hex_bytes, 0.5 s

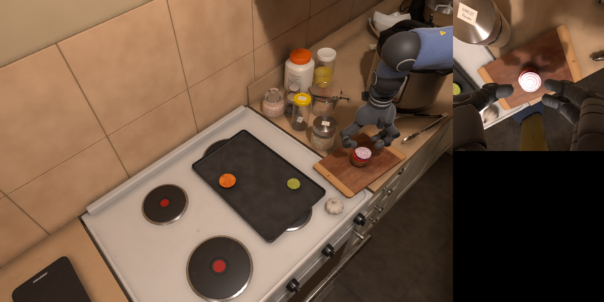R 365 824 695, -1 100 0, 100 1 7, 51, tips 0 -38 161, 15 36 162, -15 36 163. Base. Camera 1836, -7 76 65, 100 10 0

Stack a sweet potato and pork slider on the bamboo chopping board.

7344EF7737FF7FDAA3C008008867C88007A27E88007A27E8800800800
